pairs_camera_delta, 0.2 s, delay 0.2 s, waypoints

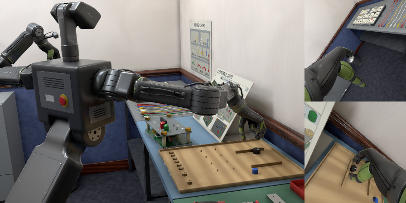R 400 142 1422, 3 97 23, 99 -5 10, 41, tips 15 19 124, 24 75 125, 7 75 125, -10 40 66, -21 39 59. L -522 -186 1862, 5 97 24, -31 25 -92, 96, tips 15 12 123, 21 -106 124, 4 -106 125, -13 -107 122, -28 -104 102. Base. Camera 579, -5 -97 -25

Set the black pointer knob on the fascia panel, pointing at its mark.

R: position x=+14 y=+13 z=-2 rotation rx=-0.3 ry=+5.5 rz=+0.3 grip=-1 thumb thumb_x=+0 thumb_y=+0 thumb_z=+0 index index_x=+0 index_y=-1 index_z=+0 middle middle_x=+0 middle_y=+0 middle_z=+0 ring ring_x=+0 ring_y=+0 ring_z=+0 little little_x=-1 little_y=+0 little_z=+0 | L: position x=+0 y=+0 z=+1 | base forward=+0 left=+0 turn_left=+0.0
